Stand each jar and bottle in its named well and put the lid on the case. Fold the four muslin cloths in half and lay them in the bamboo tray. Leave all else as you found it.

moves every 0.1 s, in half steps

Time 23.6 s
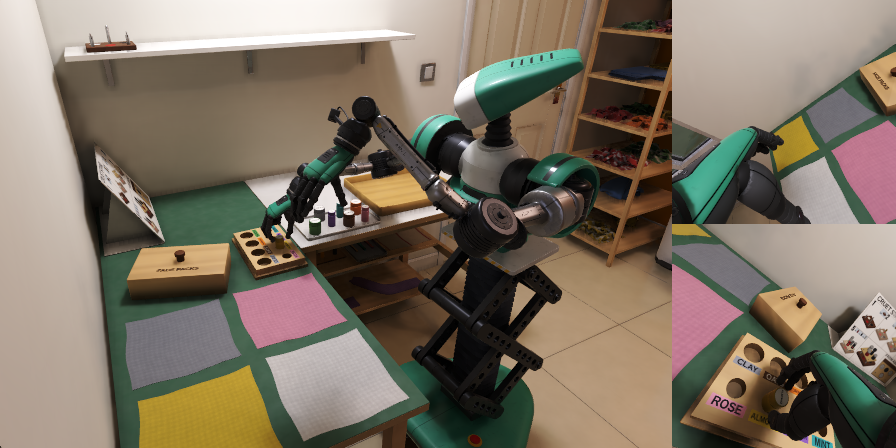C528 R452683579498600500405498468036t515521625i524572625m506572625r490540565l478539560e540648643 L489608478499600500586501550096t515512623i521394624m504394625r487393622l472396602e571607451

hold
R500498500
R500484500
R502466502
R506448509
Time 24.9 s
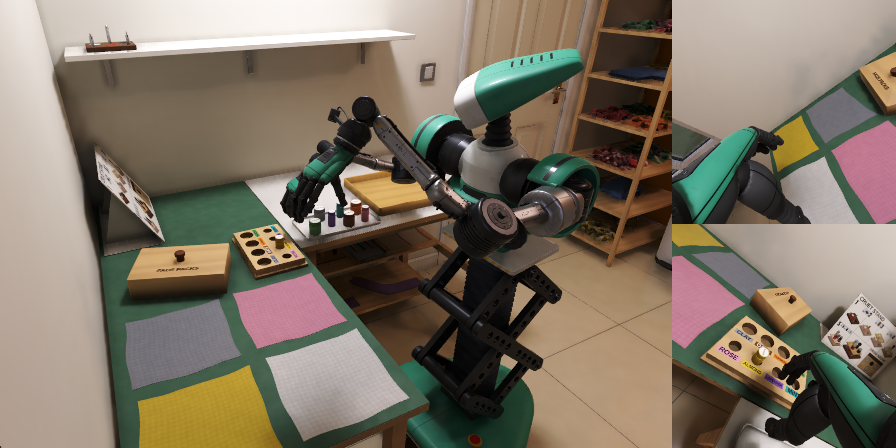C528 R469671602498600499408498461054t515512625i524581625m506582625r490540566l478539560e562655648 L489608478499600500586501550096t515512623i521394624m504394625r487393622l472396602e571607451

R552504568501494496500
R545514562500494498500
R538526553500494498500
R523532529
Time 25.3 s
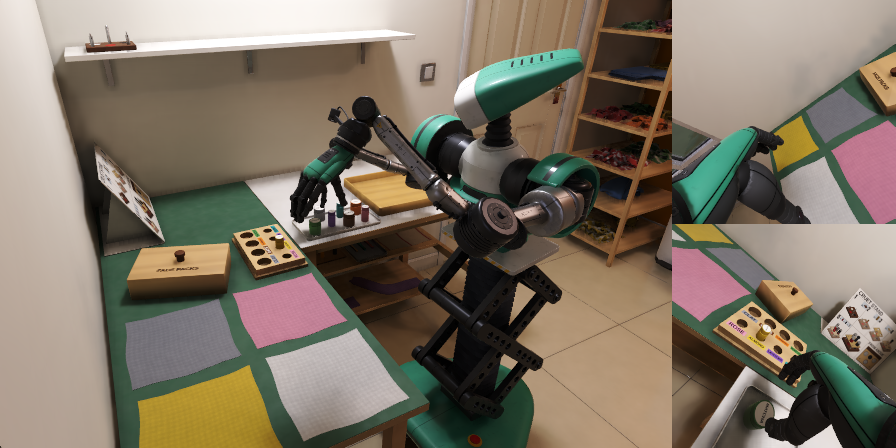C528 R479674614499600500410499457054t515512625i524581625m506582625r490540566l478539560e575658646 L489608478499600500586501550096t515512623i521394624m504394625r487393622l472396602e571607451

R508534510
R500524500
hold
hold
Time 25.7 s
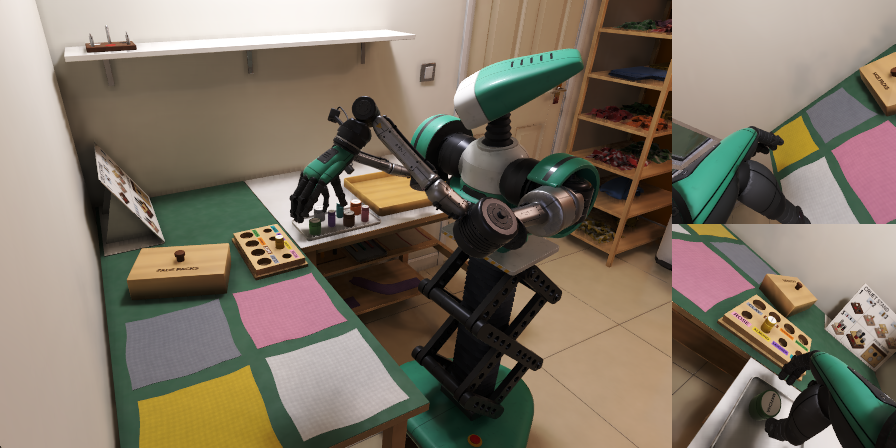C528 R480679616500600500410500456054t515512625i524581625m506582625r490540566l478539560e578659645 L489608478499600500586501550096t515512623i521394624m504394625r487393622l472396602e571607451

hold
R502506500
R502514502
R502522502
R502528502502502500500
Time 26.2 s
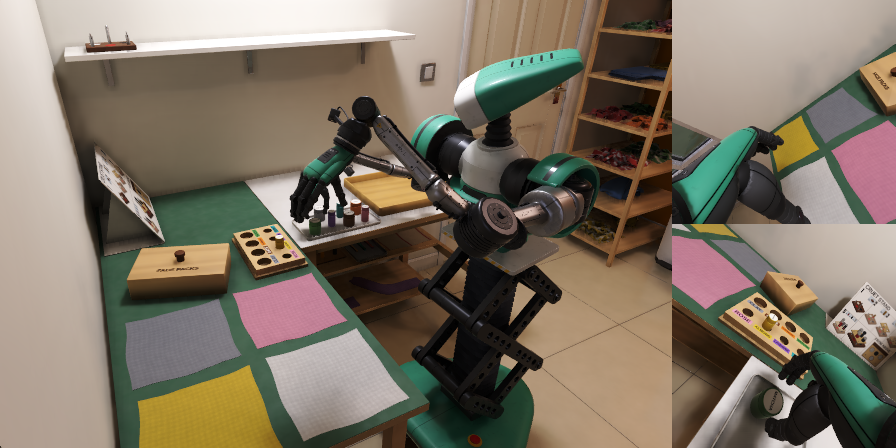C528 R480681616500600500410500456054t515512625i524581625m506582625r490540566l478539560e579660644 L489608478499600500586501550096t515512623i521394624m504394625r487393622l472396602e571607451

R502532502
R500530502500500500500
R500526500
R500518500
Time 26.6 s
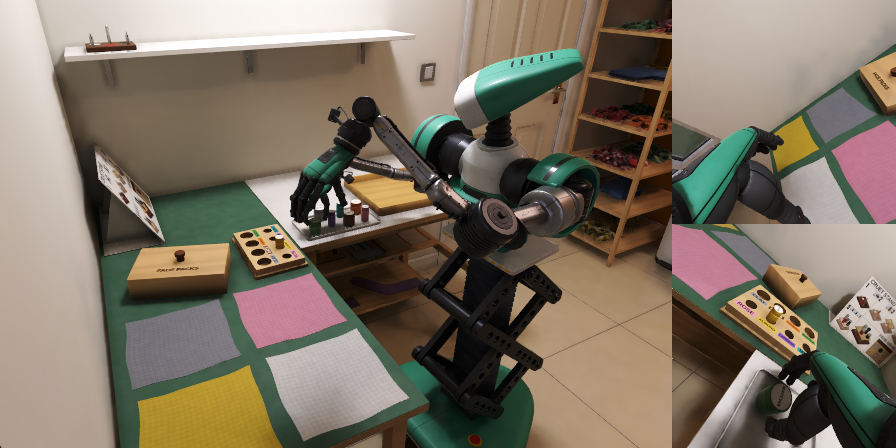C528 R480688616500600500410500457054t515512625i524581625m506582625r490540566l478539560e581661643 L489608478499600500586501550096t515512623i521394624m504394625r487393622l472396602e571607451

hold
R500502500
hold
hold
Rt500505500i500497500m500497500
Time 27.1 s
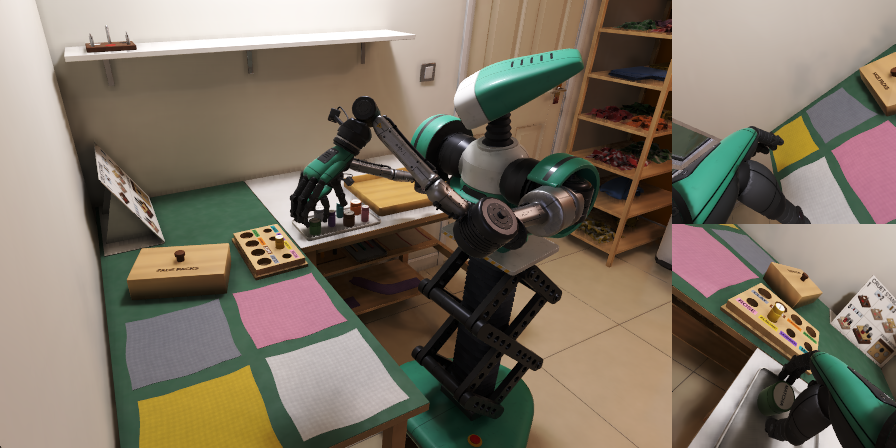C528 R480689616500600500410500457054t515512625i524581625m506582625r490540566l478539560e581661643 L489608478499600500586501550096t515512623i521394624m504394625r487393622l472396602e571607451

Rt500507500i500495500m500495500
Ri500495500m500495500
Rt500505500i500495500m500495500
Rt500505500i500495500m500495500
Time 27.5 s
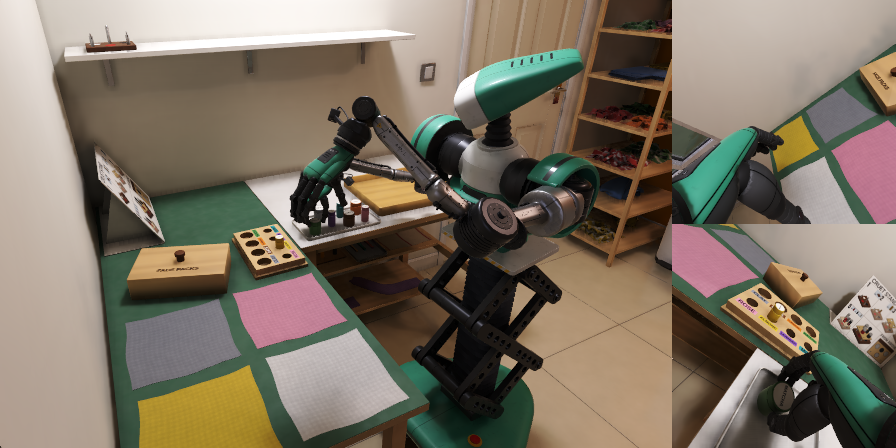C528 R480689616500600500410500457042t515519625i524576625m506576625r490540566l478539560e581661643 L489608478499600500586501550096t515512623i521394624m504394625r487393622l472396602e571607451

Ri500495500m500495500
Rt500501500i500495500m500495500
Rt500504499i499499500m500498499
Rt500510498i499498500m500497499r500500499l501500498
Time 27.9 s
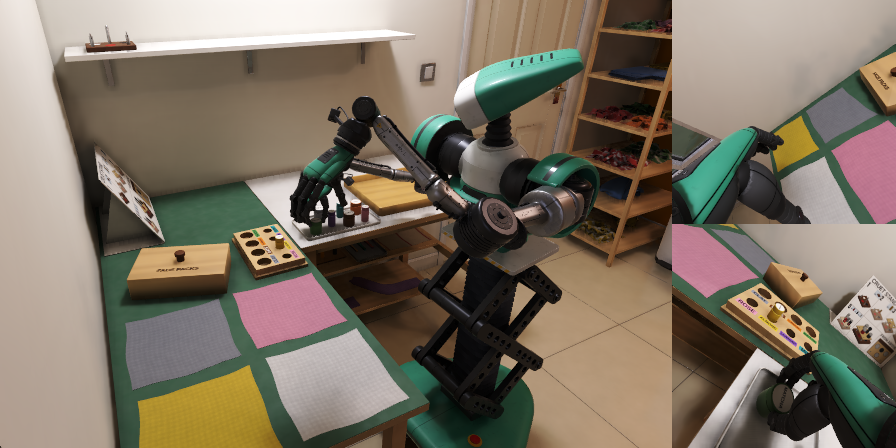C528 R480689616500600500410500457037t515520625i524572626m506573626r490540566l478539560e581661643 L489608478499600500586501550096t515512623i521394624m504394625r487393622l472396602e571607451

Rt501516496i499496499m500495498r500500497l501500497
Rt501516497i499494499m500493498
Rt501515497i499492498m500492498r500500497l501500497
Rr500500497
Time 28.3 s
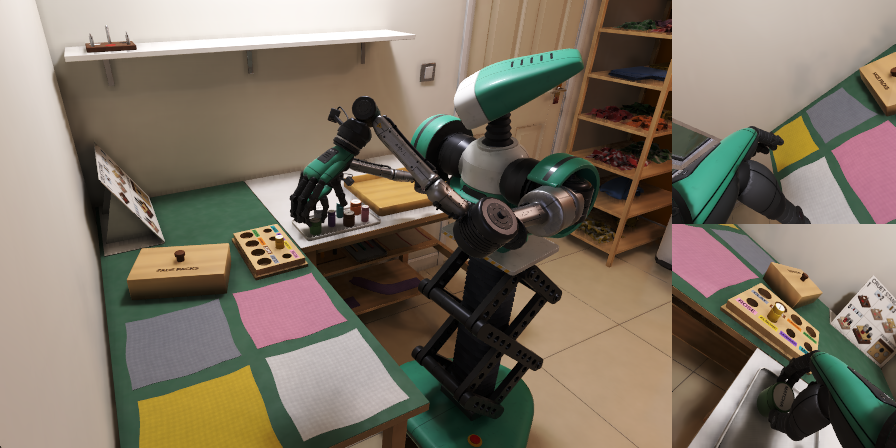C528 R480689616500600500410500457035t515523624i524572625m506573625r490540562l479539556e581661643 L489608478499600500586501550096t515512623i521394624m504394625r487393622l472396602e571607451

Rl500500498
Rr500500497l500500498
R502496498
R502482498r500501497l500501498
R500464500
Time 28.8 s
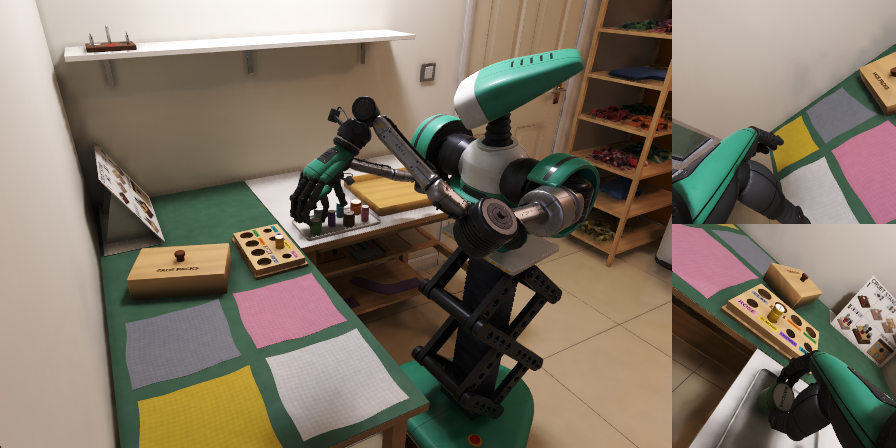C528 R480688616500600500410500457035t515522624i524572625m506573625r491540558l479540553e581661643 L489608478499600500586501550096t515512623i521394624m504394625r487393622l472396602e571607451

R496444499
R490432498r499501499l500501499
R467442489
R440462482500502500500
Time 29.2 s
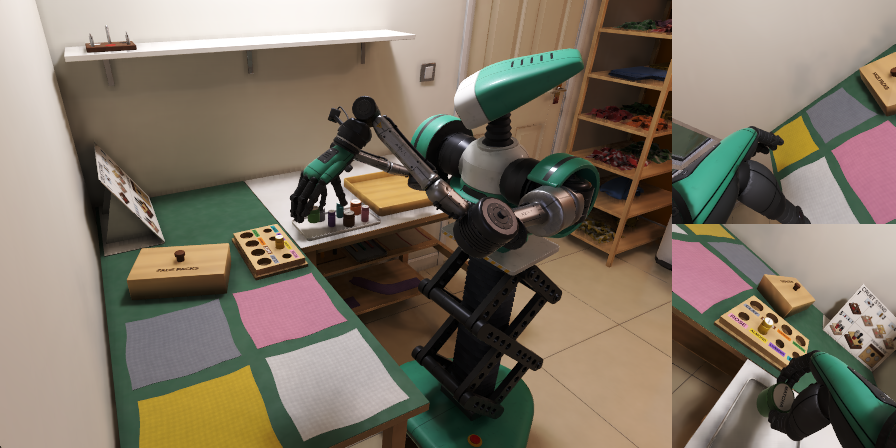C528 R477676615500600500410500457035t515522624i524572625m506573625r490541557l478541552e574658646 L489608478499600500586501550096t515512623i521394624m504394625r487393622l472396602e571607451

R421482476r500501499l500501499e417468516
R415494475500502500500
R415500475
R415500475500502502500
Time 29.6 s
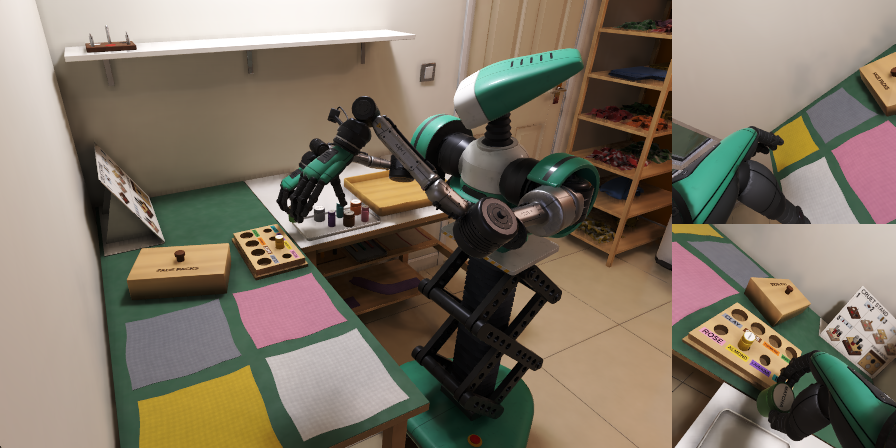C528 R462674611501600500409501458035t515522624i524572625m506573625r490542556l478542551e556651648 L489608478499600500586501550096t515512623i521394624m504394625r487393622l472396602e571607451

R416500473
R414500470499502504500
R414500470499504504500
R416500473
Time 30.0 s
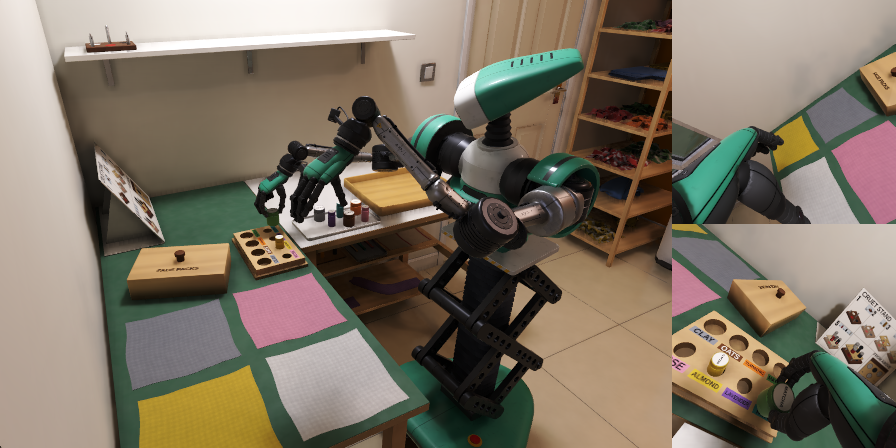C528 R442674604500600500409500460035t515522624i524572625m506573625r490542556l478542551e540642647 L489608478499600500586501550096t515512623i521394624m504394625r487393622l472396602e571607451

R419500475
R423500478499502504500
R433508480
R447522481
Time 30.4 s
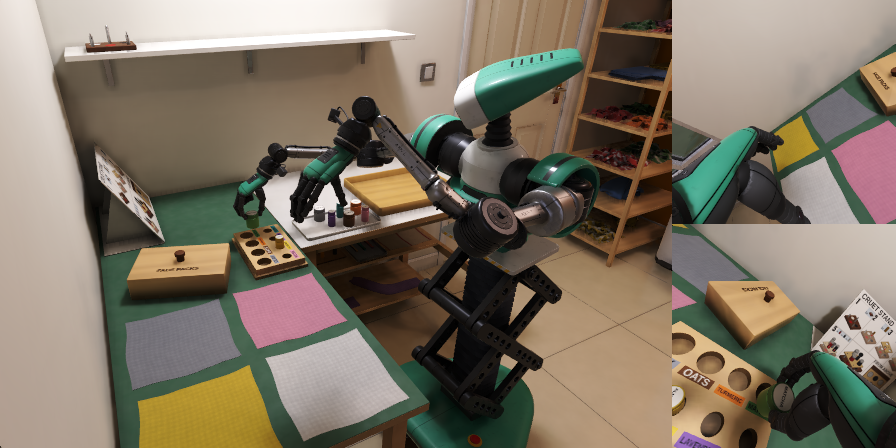C528 R426674600499600500408499461035t515522624i524572625m506573625r490542556l478542551e527637639 L489608478499600500586501550096t515512623i521394624m504394625r487393622l472396602e571607451

R468530485
R487530491
R499520496
hold
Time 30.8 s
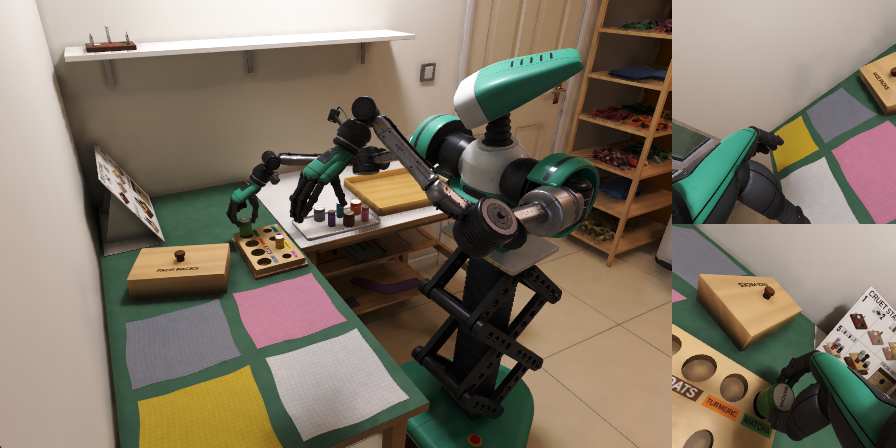C528 R422679599499600500408499461035t515522624i524572625m506573625r490542556l478542551e524641634 L489608478499600500586501550096t515512623i521394624m504394625r487393622l472396602e571607451

R500502498
hold
hold
R502500500
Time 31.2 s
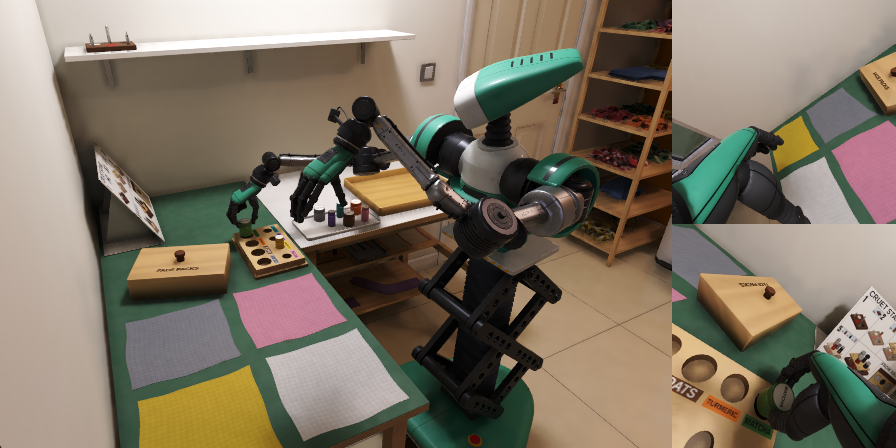C528 R422680598499600500408499461035t515522624i524572625m506573625r490542556l478542551e524641634 L489608478499600500586501550096t515512623i521394624m504394625r487393622l472396602e571607451

R502502500
R502504500502502502500
R502504500
R500504500500500500500
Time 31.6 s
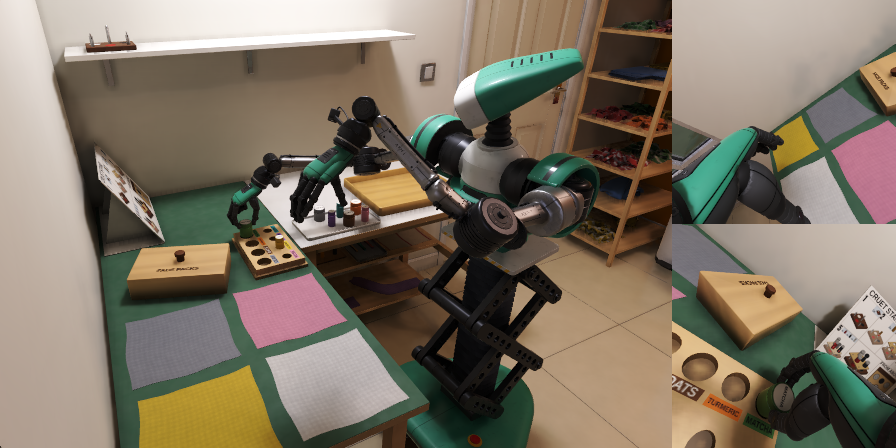C528 R422681599498600500408498462035t515522624i524572625m506573625r490542556l478542551e525641635 L489608478499600500586501550096t515512623i521394624m504394625r487393622l472396602e571607451

R500506500
R500510500
R500512502t500512497i500495499m500493498r500501500
R500514502t500506499i500497500m500495499
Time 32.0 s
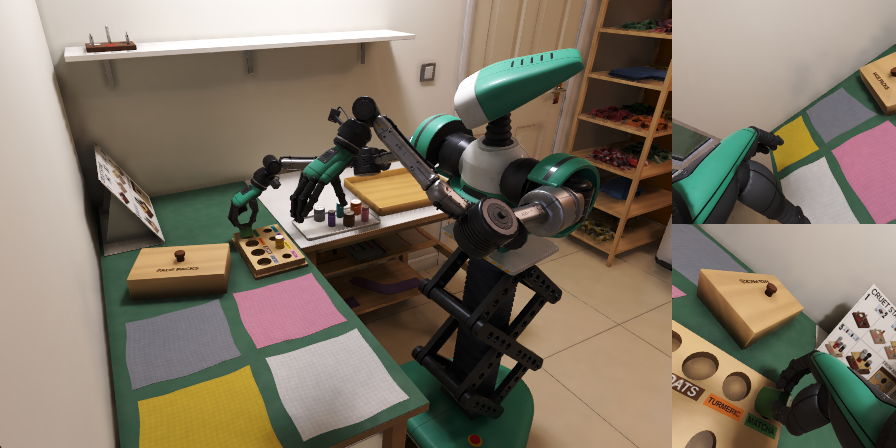C528 R422683598498600500408498462016t517535622i523565624m507567624r490542556l478542551e525642634 L489608478499600500586501550096t515512623i521394624m504394625r487393622l472396602e571607451

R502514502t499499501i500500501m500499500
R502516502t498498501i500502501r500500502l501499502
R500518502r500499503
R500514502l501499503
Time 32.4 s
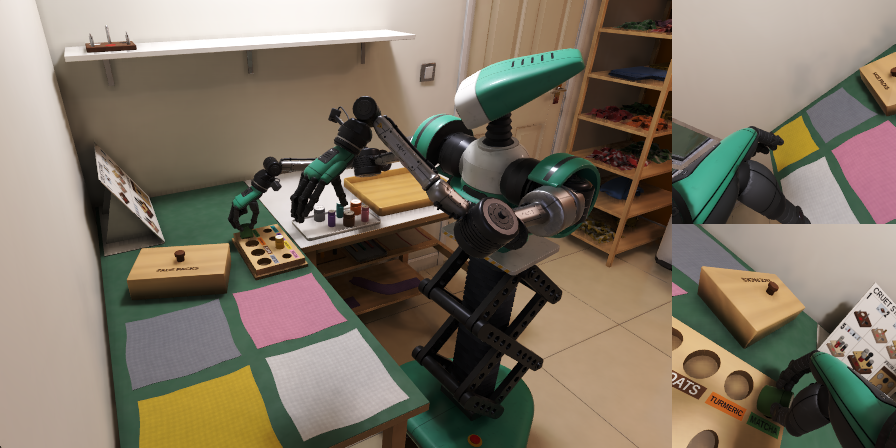C528 R422684598498600500408498461021t517531624i523565625m507569625r490543557l478541552e525642634 L489608478499600500586501550096t515512623i521394624m504394625r487393622l472396602e571607451

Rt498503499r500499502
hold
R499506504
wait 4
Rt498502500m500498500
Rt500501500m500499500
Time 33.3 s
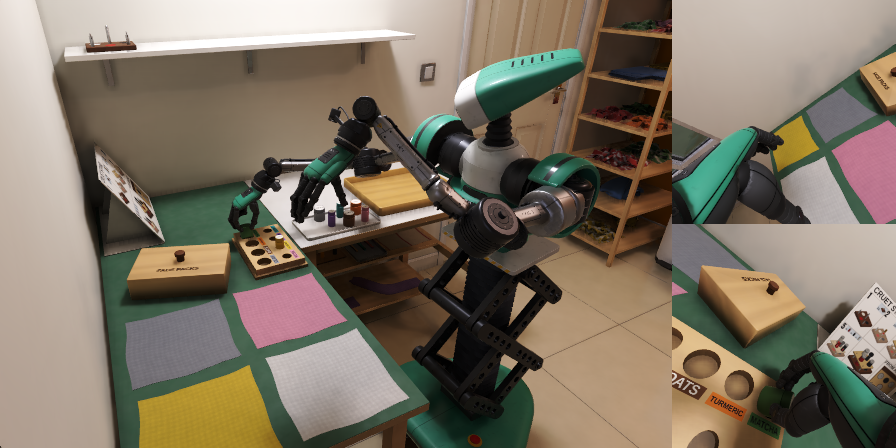C528 R422684598498600500408498461023t517530624i523566625m507570625r490541560l479541554e525643634 L489608478499600500586501550096t515512623i521394624m504394625r487393622l472396602e571607451

Rt500499500i500501500m500501500
Rt500498500i500502500m500502500
Rt499497500i500503500m500502500
Rt499497500i500503500m500502500
Rt498490500i500508500m500507500r500500502l500500501
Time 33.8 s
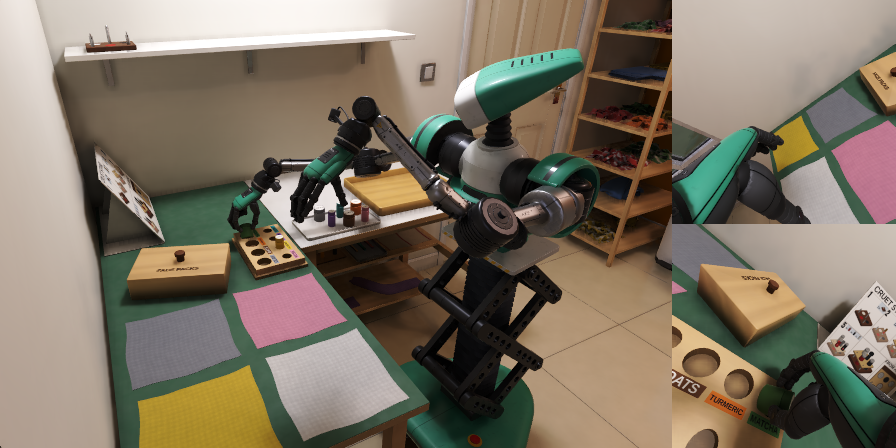C528 R422685599498600500408498462030t518526624i523569625m507573625r490541560l479541554e525643634 L489608478499600500586501550096t515512623i521394624m504394625r487393622l472396602e571607451

Rt497482500i500513500m499512500l500499503
Rt497481500i500513501m499511500r500500503l500499504
Rt498490500m499506500l500499503
Rt499498500i501504500r500500502
